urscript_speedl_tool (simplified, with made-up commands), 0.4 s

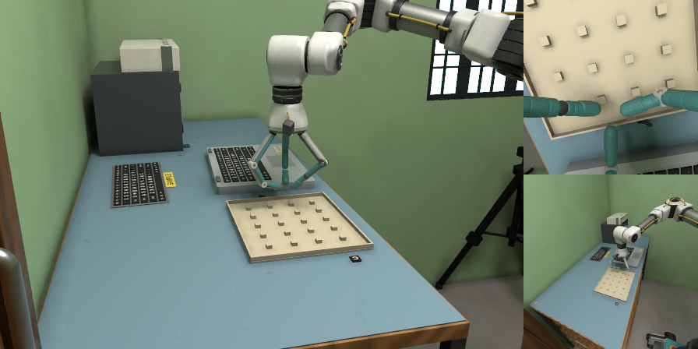R 49 391 993, 0 100 0, -86 -1 51, 24, tips 0 -19 167, 16 9 167, -16 9 168. Base. Camera 415, 0 33 95, 100 0 0

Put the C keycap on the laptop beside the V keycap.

speedl(in_tool([0.183, -0.210, 0.000, -0.01, 0.01, -1.53]), a=5)
rq_move(220)
set_thumb([0.000, 0.000, 0.000])
set_index([0.000, 0.000, 0.000])
set_middle([0.000, 0.000, 0.000])
set_base([0.000, 0.000, 0.000])
